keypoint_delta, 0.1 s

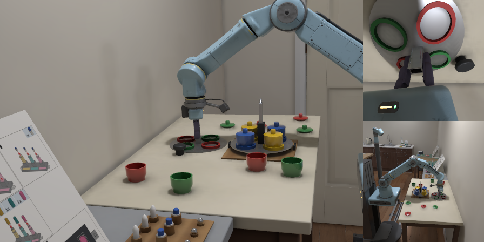R 26 391 1399, 0 100 0, -5 0 -100, 23. Base. Camera 1287, -1 24 97, 100 6 0

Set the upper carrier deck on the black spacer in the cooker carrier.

R501496500498500478500500523 B500500500
